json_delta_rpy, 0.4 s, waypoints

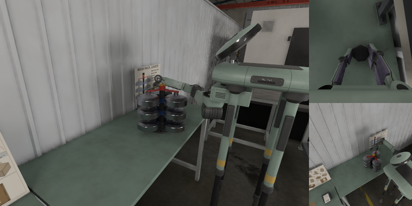R 796 -195 28, 9 33 -94, 97 -26 0, 41. Base. Camera 18 1050 568, 49 -81 -33, -85 -52 2

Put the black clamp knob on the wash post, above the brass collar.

{"arm": {"position": {"x": -31.8, "y": 71.5, "z": 137.1}, "rotation": {"roll": 0.6, "pitch": -1.7, "yaw": 9.4}, "grip": 0.25}, "base": {"forward": 0.0, "left": -0.1, "turn_left": 0.0}}
